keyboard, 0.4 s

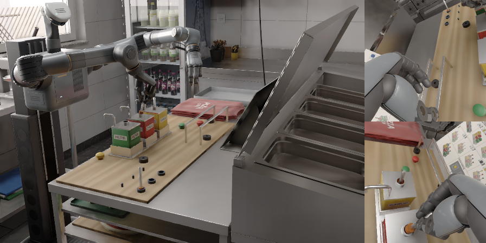R -172 436 1666, -19 98 7, 90 15 41, 0, tips 17 38 124, 24 53 125, 6 54 125, -13 42 58. L 37 408 1868, -1 100 0, -16 0 99, 36, tips 17 -21 124, 26 -73 124, 6 -73 124, -13 -40 67. Base. Camera 649, -1 31 95, 100 2 0

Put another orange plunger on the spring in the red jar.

R> a4 f2 w1 l3
